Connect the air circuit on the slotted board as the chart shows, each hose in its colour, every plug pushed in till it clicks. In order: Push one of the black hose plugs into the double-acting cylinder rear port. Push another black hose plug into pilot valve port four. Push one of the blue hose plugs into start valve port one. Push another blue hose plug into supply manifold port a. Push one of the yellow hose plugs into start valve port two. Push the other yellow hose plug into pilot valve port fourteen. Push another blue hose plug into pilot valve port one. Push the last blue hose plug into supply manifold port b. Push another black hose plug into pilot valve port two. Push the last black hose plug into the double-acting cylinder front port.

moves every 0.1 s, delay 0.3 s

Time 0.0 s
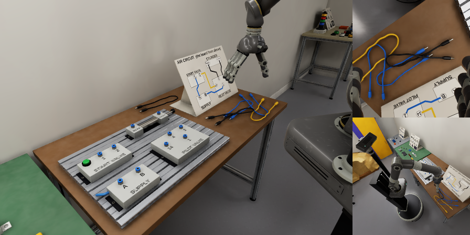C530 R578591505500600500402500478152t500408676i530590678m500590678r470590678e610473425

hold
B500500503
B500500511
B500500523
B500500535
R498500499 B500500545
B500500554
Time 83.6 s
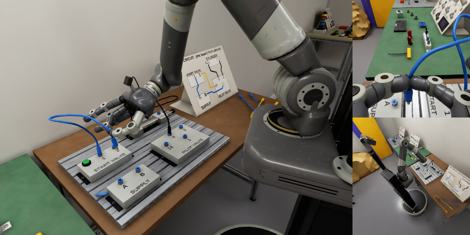C530 R452597392431529434432503573000t500486659i530595676m500508661r470602674e513485400

R498517485493502509500
R494518488496501505500
R493516491498500502500
R494512494
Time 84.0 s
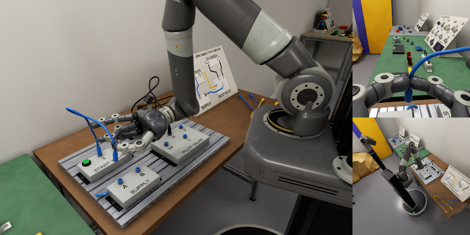C530 R453603384424508436435500576000t500486659i530595676m500508661r470602674e503499412

R496508496
R498504498500500500500
hold
hold
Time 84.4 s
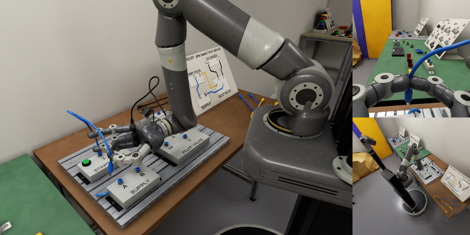C530 R451608382424507435435500576000t500486659i530595676m500508661r470603674e498505413

hold
R503502502
R505504505
R508506508
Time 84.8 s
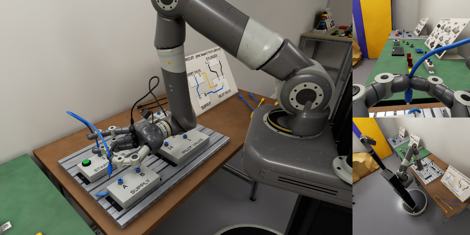C530 R451608382424507435435500576000t500486659i530595676m500508661r470603674e498506413

R511508510
R512509511e499511514
R511509510e498511512
R506508505
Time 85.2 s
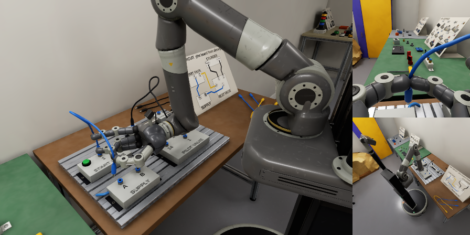C530 R454611385424507436435500576000t500486659i530595676m500508661r470603674e498508418

R501507501
R498506499
R497506498
R497504497
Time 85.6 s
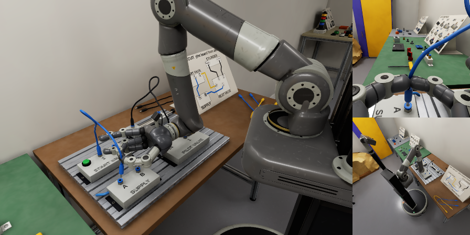C530 R457615387424507435435500576000t500486659i530595676m500508661r470603674e497512422

R498503498
R499502499
R499501499
R498501497
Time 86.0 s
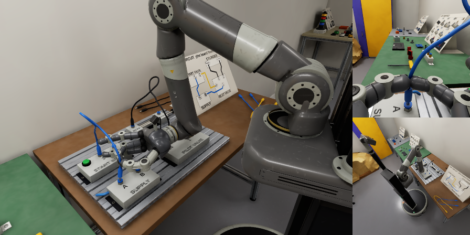C530 R456617386424507435435500576000t500486659i530595676m500508661r470603674e496514421

R497501496
R498502498
R499502499
hold
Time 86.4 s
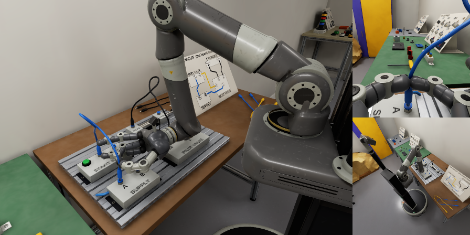C530 R454617385424507435435500576000t500486659i530595676m500508661r470603674e495515420

hold
hold
R500502500
R500504500
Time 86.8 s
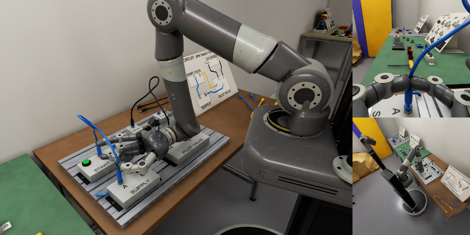C530 R454617385424507435435500576000t500486659i530595676m500508661r470603674e495515420

R500506500
R500508501
R500508500
R500509500
R500510500
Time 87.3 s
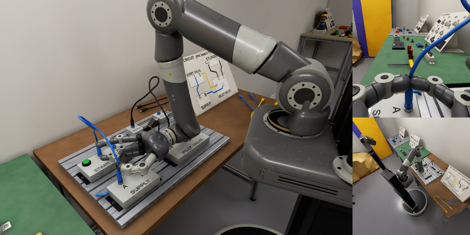C530 R454619385424507435435500576000t500486659i530595676m500508661r470603674e494517421

R500510500
R499509499
R499508498
R499508498
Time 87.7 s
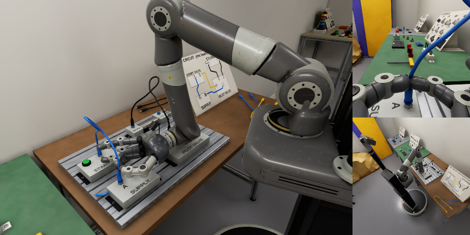C530 R455622385424506436435500576000t500486659i530595676m500508661r470603674e494520422

hold
hold
R499501500500500500500
hold
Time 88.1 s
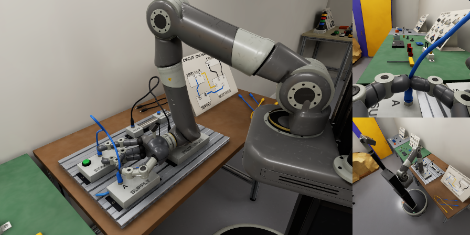C530 R454622385424506436435500576000t500486659i530595676m500508661r470603674e493521423

hold
hold
hold
R499501500
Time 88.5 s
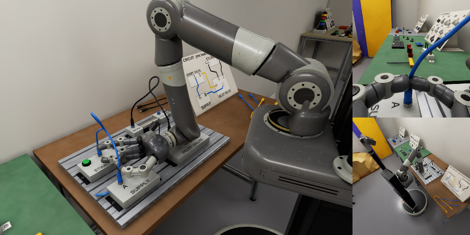C530 R454622385424506436435500576000t500486659i530595676m500508661r470603674e494520422

hold
hold
hold
hold
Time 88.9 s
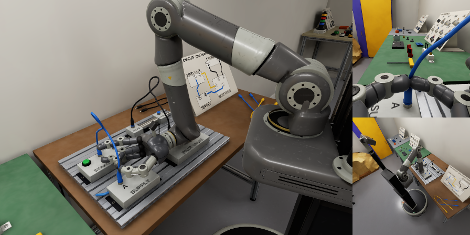C530 R454621385424506435435500576000t500486659i530595676m500508661r470603674e494519422

R499500500
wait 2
R500502500
R500503500i500501500m500477484r500503498
R500508499t500509493i500509496m500486489r500509494
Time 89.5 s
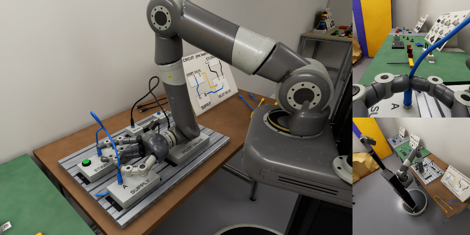C530 R454621385424506435435500576000t500486659i530595676m500508661r470603674e494519422

R500512498t500497497i500517491m500503496r500518487
R500510499t500489499i500523486m500514499r500517488
R500508499501500499500t500488500i500520486m500515500
Rt500486502i500513490r500505496
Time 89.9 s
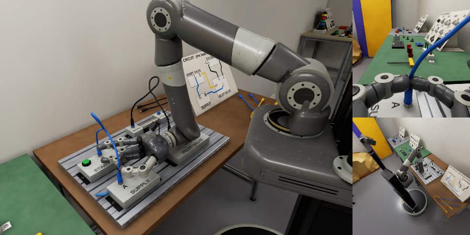C530 R454623385424506436435500576000t500486657i530606671m500508658r470610669e494521423

Rt500487502i500506494m500506501r500505496
Rt500488504i500505496r500506495
Rt500497501r500506494
Rt500502500i500503497
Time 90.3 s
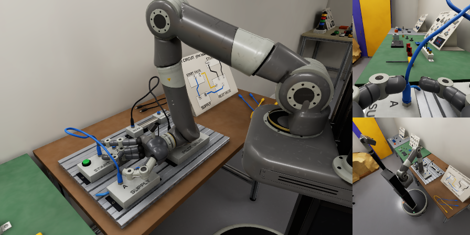C530 R454624385424507436435500576024t500475657i530620662m500523660r470619662e493521423

Rt500504499i500505496r500503497
R500499500r500503497
R500498501t500502500r500503497
R502496502r500503497
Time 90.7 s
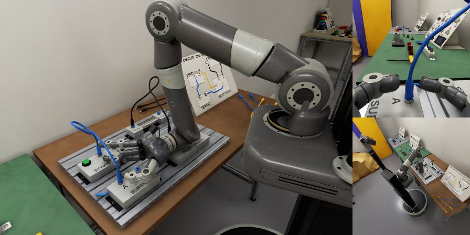C530 R454624385424507436435500576027t500473658i530620661m500523660r470620661e493522423

R504495503r500503497
R507494506r500503497
R511493509
R517492513r500503497
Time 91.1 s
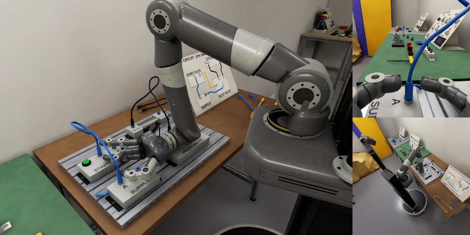C530 R455622386424507436436500576025t500474658i530624658m500523660r470619662e494520423

R521490518r500503497
R523487520r500503497e515490517
R522482520
R519474517r500505496
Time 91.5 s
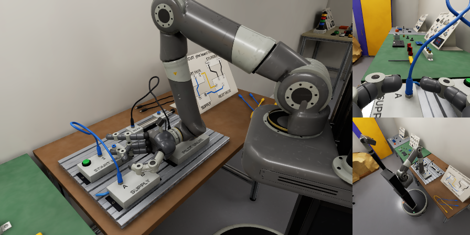C530 R464618393423507436436500577025t500474658i530624658m500523660r470617664e499517429

R515466516
R509456514501499501500
R505449514502498501500r500505496e529450477
R503445516503498500500r500504496
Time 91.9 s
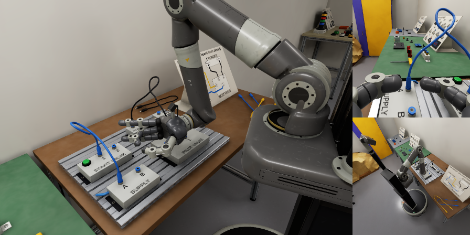C530 R471607400423507436436500577025t500474658i530624658m500523660r470618663e508505433

R502444519503498500500
R504444524504497501500r500504496
R505445528505497501500r500503497
R507448532506497500500
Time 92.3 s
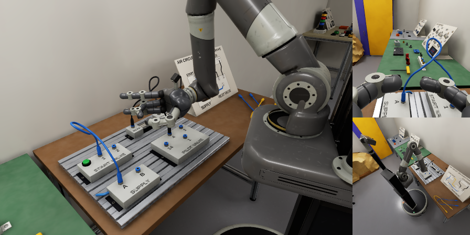C530 R473584407425511435434497575025t500474658i530624658m500523660r470621660e524483421

R510452535506497499500
R513456539507497499500r500503497
R515460543508498498500
R519465545509498497500r500503497
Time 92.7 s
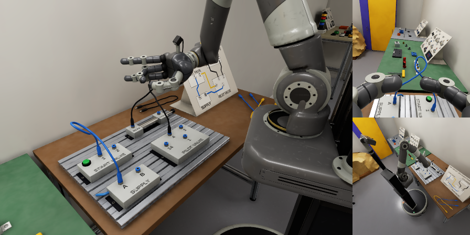C530 R477558423428519433431490571025t500474658i530624658m500523660r470620661e544469412

R522471547509498497500r500503497
R525477549509498497500r500503497e503501507
R528483549510498496500r500503497
R530489548510498495500
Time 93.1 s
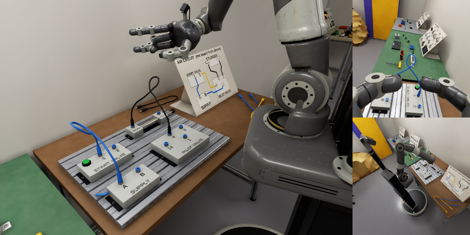C530 R487544444431532435428483567025t500474658i530624658m500523660r470618663e555465410

R533494548510499494500
R535499548510500494500
R536503546509500494500r500506495
R538507545509500493500
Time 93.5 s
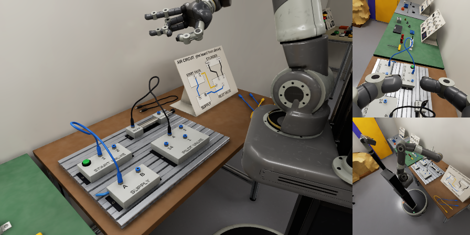C530 R499540463435546439426480564025t500474658i530624658m500523660r470616665e555467416

R539510544509500492500
R541513541509500492500r500505496e498511524
R542516540509500493500r500505496e498512524
R542519538509501493500r500505496
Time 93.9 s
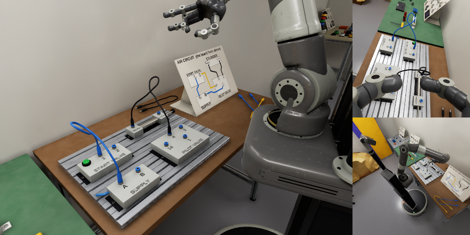C530 R517542483441561447424479561025t500474658i530624658m500523660r470618663e556470426

R543520537508501492500r500504496
R545521535508501492500
R545524534508502492500
R545525532508502492500e501514522
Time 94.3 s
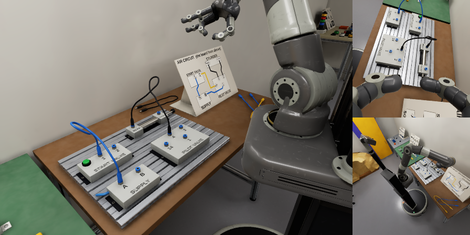C530 R536549501448573456422481560025t500474658i530624658m500523660r470623659e556476436

R545525530508501492500e501515521
R545526528508501492500e503515520
R546528527507502492500e504516520
R547529526507502492500e505516520
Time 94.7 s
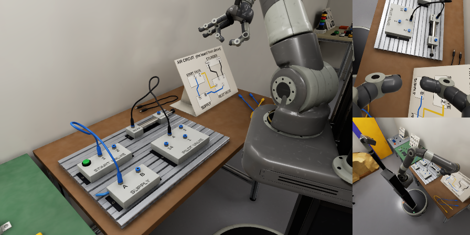C530 R559561517458585467421484559025t500474658i530624658m500523660r470624657e558482446

R547530525507502492500e506517519
R547530523507502491500
R547531521507502491500
R547532519507502492500
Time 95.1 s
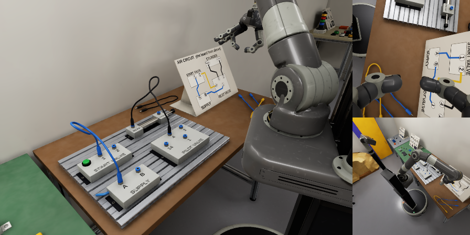C530 R578571527466591475421487561025t500474658i530624658m500523660r470624657e562490456

R547534518507502492500
R546536517507502492500
R545537516506502492500e506523517
R545539513506502492500
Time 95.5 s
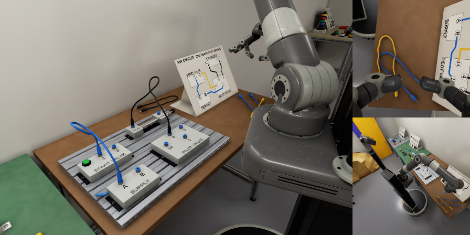C530 R600585536477596484422492562025t500474658i530624658m500523660r470624657e567498464

R543542512506502492500
R541544510506502492500
R538546509505502493500
R533546508504502494500
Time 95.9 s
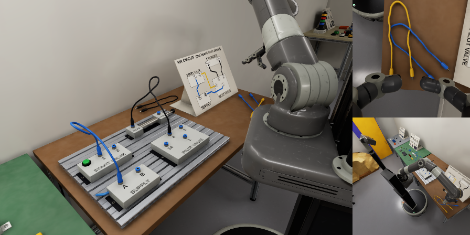C530 R623604543490599493424497565025t500474658i530624658m500523660r470624657e572508471

R528544506504501494500e506526512
R519538504504500496500e502521509
R512530502503500497500
R506520500
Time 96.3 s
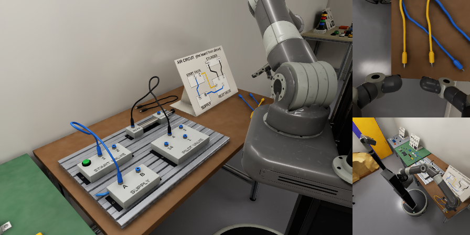C530 R637622547498600498425500567025t500474658i530624658m500523660r470624657e577520477

R501513499
hold
R499502500
hold
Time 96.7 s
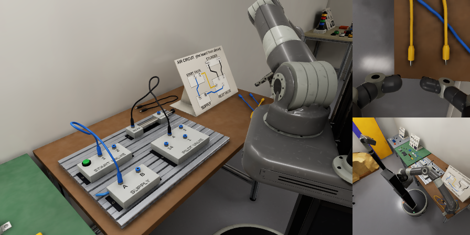C530 R640630547500600500425500567025t500474658i530624658m500523660r470624657e578525479

hold
R496503495
R492507490
R486513485500499500500
R482519480500498500500
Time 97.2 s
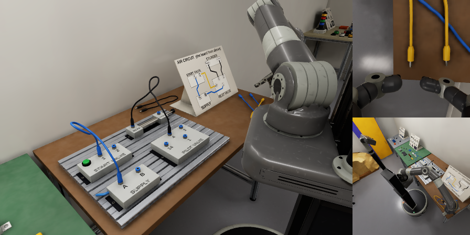C530 R639631547500600500425500567025t500474658i530624658m500523660r470624657e577524479

R484523481
R489524486
R494522493499499500500e494510503
R498518498
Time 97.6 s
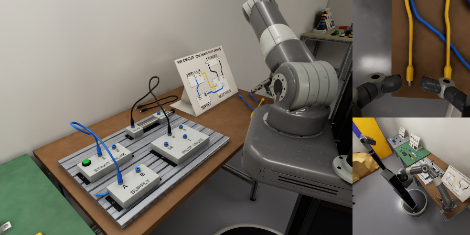C530 R632640538500600500424500565025t500474658i530624658m500523660r470624657e571521478

R499512500
R500507499
hold
hold
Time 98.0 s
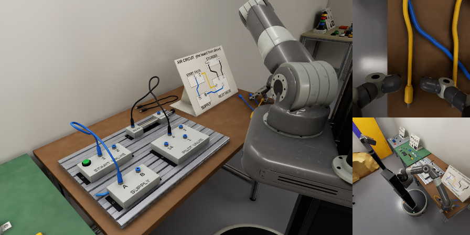C530 R631647537500600499424500564025t500474658i530624658m500523660r470624657e570526479

hold
hold
hold
Rt500505500i500501499m500495500
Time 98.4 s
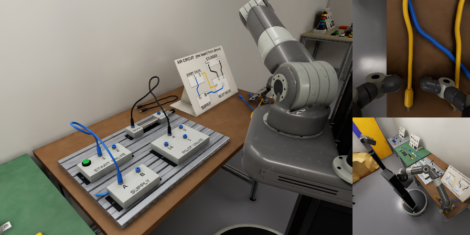C530 R631647537500600500424500565025t500474658i530624658m500523660r470625656e570526479

hold
Rm500495500
Rt500504500m500495500
Rm500495500
Rt500503500m500495500
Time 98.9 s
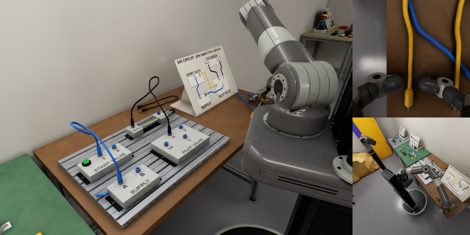C530 R631647537500600500424500565017t500478658i530623659m500519660r470625656e570526479

Rt500504500m500495500
Rt500504500m500495500
Rt500504500m500495500
Rt500504500m500495500
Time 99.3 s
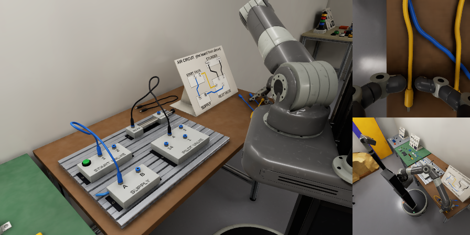C530 R631647537500600500424500565008t500481658i530623659m500513660r470625656e570526479

Rt500504500m500495500
Rt500505499m500495500
Rt500505499m500494499
Rt500502499m500498499
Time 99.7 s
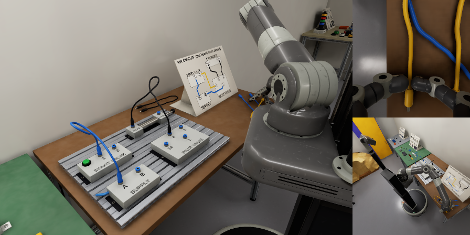C530 R631647537500600500424500565000t500485659i530623659m500509661r470625656e570526479

Rt500507495i500499500m500489493r500496503
R500499500t500513491i500496503m500481487r500493506
R500496500t500517489i500493506m500475482r500493506
R500492500i500493505r500492506
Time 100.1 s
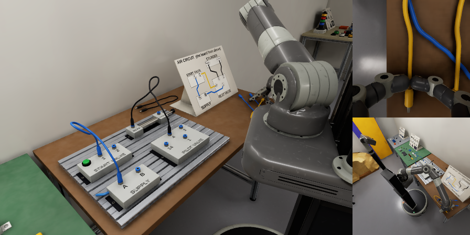C530 R631647537500600500424500565000t500486660i530622659m500508661r470624657e570526479

R500486500t500516489i500495504r500492506
R500480500i500495503r500492506
R500477500i500494504r500492505
R500476500r500492505
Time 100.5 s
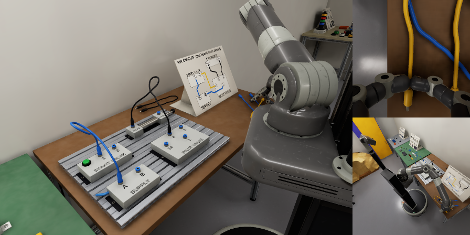C530 R631643537500600500424500565000t500486659i530612667m500507661r470615664e570523478

R500480500i500494503r500492505
R500486500r500492505
R500493500i500496502r500492505e496499499
R500497500i500494503r500491504
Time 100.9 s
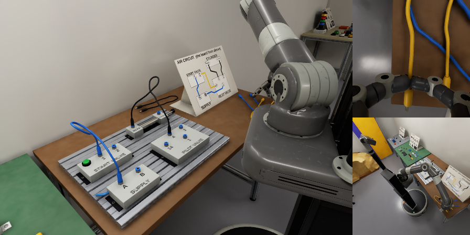C530 R631634537500600500424500565000t500486659i530606671m500508661r470606670e569517476

Ri500494503
hold
Ri500496502
Ri500497501r500499501
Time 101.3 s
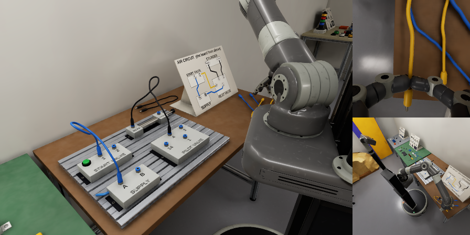C530 R631632537500600500424500564000t500486659i530601674m500507661r470597675e568517476

R499497500i500497501
R499492499500501500500
R497482498500502500500
R495471498500503500500
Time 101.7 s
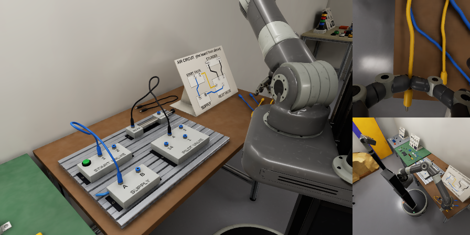C530 R631631537500600499424500565000t500486659i530595676m500507661r470595676e568517476

R493459497500504500500
R490450497499505501500e490477485
R489443496498506501500e490476483
R487441495498507501500e491475481
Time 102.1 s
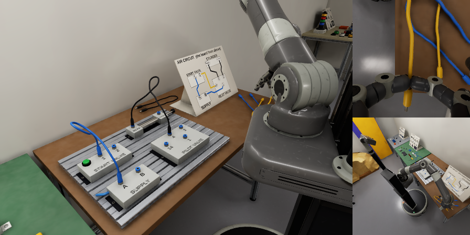C530 R628616536500600500427500569000t500487659i530594676m500508661r470594677e566509472

R486440494498507501500e492475480
R483441493498507502500e494477481
R480442493498507503500e494479481
R479443492497507503500
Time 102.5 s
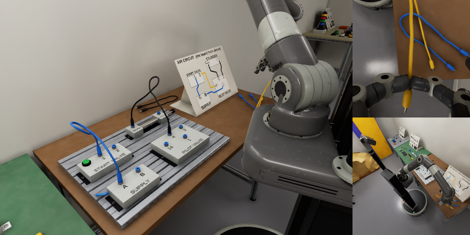C530 R623593534499600499434500575000t500487659i530594676m500508661r470594677e561498463

R476445491497507503500
R473447490497507503500
R470449488496508504500
R466451487496508505500e496487483
